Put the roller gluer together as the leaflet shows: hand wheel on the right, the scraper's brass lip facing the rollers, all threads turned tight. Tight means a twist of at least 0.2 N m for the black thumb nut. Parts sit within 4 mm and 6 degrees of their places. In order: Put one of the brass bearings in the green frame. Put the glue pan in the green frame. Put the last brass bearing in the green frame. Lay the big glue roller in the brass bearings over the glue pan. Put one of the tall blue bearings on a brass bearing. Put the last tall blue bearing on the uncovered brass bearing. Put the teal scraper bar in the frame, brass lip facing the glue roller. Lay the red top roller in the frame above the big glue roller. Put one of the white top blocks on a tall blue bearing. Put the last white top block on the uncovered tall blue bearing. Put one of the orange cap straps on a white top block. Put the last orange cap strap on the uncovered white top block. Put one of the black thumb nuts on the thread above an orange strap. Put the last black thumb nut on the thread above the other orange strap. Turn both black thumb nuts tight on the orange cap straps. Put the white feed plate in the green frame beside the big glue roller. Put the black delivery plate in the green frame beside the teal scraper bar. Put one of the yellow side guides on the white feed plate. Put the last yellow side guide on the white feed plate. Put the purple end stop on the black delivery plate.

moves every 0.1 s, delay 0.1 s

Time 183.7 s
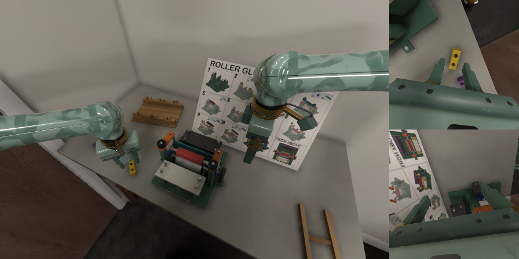C549 R542596319502600500457501410110e606526291 L443624322500600500407500463038e383553285 E500549

R511517493500500501500 L499500500
R504507497
hold
hold
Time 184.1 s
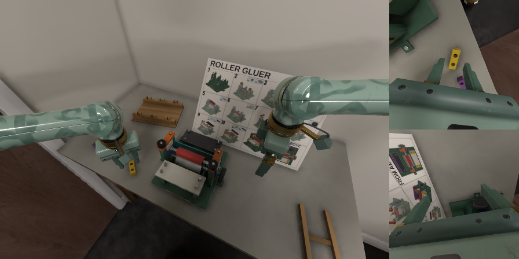C549 R548603315499600501457501410110e613532285 L443624322500600500407500463041e383553285 E500549

R500500500
hold
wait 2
L500506500
L500513500
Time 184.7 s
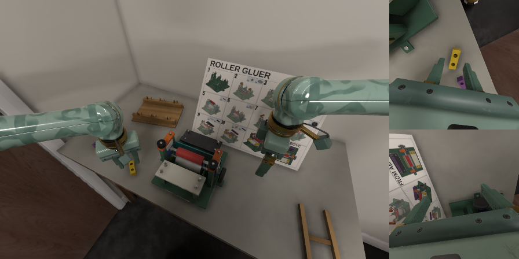C549 R549603315500600501457501410110e613532285 L443624322500600500407500463041e383553285 E500549

L500515499500499500500
L500514499
L500511499
L500507500
